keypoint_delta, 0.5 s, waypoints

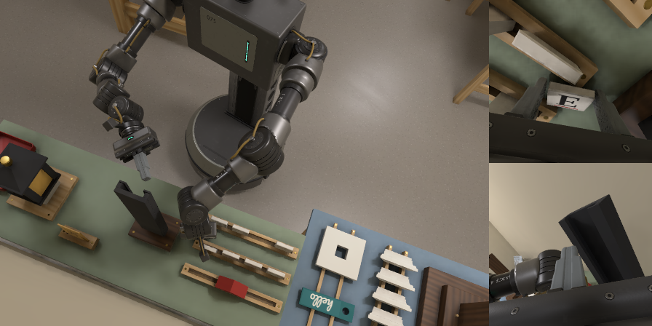R -192 870 350, 37 -3 -93, -88 31 -36, 0. L -62 1203 274, -1 100 9, -100 0 -5, 65. Base. Camera 1227, 7 91 41, 100 -7 0

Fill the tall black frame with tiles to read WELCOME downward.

R500500500 L500485500517501500482500498
